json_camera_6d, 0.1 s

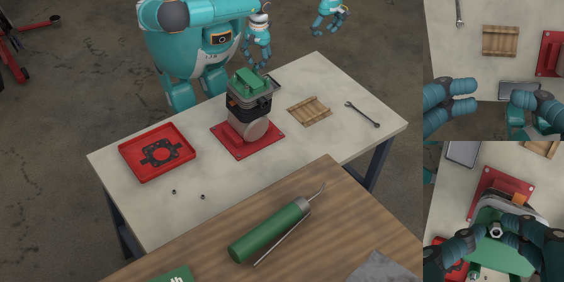R 150 -271 1671, 0 67 74, 85 39 -36, 16, tips 0 -17 145, 12 16 147, -12 16 146. L 395 -374 1692, 1 67 74, -84 41 -36, 32, tips 0 25 129, 12 -24 130, -12 -24 130. Base. Camera 1374, -1 -66 -75
{"right": {"position": [0.150, -0.271, 1.671], "rotation": [0.532, -0.632, 0.564, 0.847, 0.393, -0.358], "gripper": 0.016, "thumb": [0.000, -0.017, 0.145], "index": [0.012, 0.016, 0.147], "middle": [-0.012, 0.016, 0.146]}, "left": {"position": [0.395, -0.374, 1.692], "rotation": [0.549, 0.618, -0.562, -0.836, 0.414, -0.361], "gripper": 0.032, "thumb": [0.000, 0.025, 0.129], "index": [0.012, -0.024, 0.130], "middle": [-0.012, -0.024, 0.130]}, "base": [0.000, 0.000, 0.000]}

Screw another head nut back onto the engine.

{"right": {"position": [0.150, -0.269, 1.670], "rotation": [0.044, -0.744, 0.666, 0.999, 0.031, -0.033], "gripper": 0.016, "thumb": [0.000, -0.017, 0.145], "index": [0.012, 0.016, 0.147], "middle": [-0.012, 0.017, 0.147]}, "left": {"position": [0.395, -0.374, 1.692], "rotation": [0.549, 0.618, -0.562, -0.836, 0.414, -0.361], "gripper": 0.032, "thumb": [0.000, 0.026, 0.130], "index": [0.012, -0.024, 0.130], "middle": [-0.012, -0.024, 0.130]}, "base": [0.000, 0.000, 0.000]}
